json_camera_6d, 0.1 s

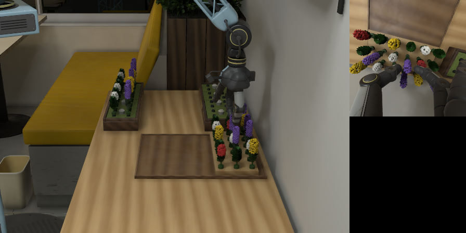R 199 -5 1628, -1 92 39, -19 -39 90, 30, tips 0 -28 176, 30 124 158, 0 26 178, -30 123 158. Base. Camera 780, 0 -92 -39
{"arm": {"position": [0.199, -0.005, 1.628], "rotation": [-0.983, 0.060, -0.176, -0.185, -0.387, 0.903], "gripper": 0.030, "thumb": [0.000, -0.028, 0.176], "index": [0.030, 0.124, 0.158], "middle": [0.000, 0.026, 0.178], "ring": [-0.030, 0.123, 0.158]}, "base": [0.000, 0.000, 0.000]}

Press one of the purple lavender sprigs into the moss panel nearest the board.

{"arm": {"position": [0.199, -0.001, 1.630], "rotation": [-0.983, 0.061, -0.175, -0.185, -0.387, 0.903], "gripper": 0.023, "thumb": [0.000, -0.024, 0.176], "index": [0.030, 0.125, 0.157], "middle": [0.000, 0.022, 0.178], "ring": [-0.030, 0.125, 0.157]}, "base": [0.000, 0.000, 0.000]}
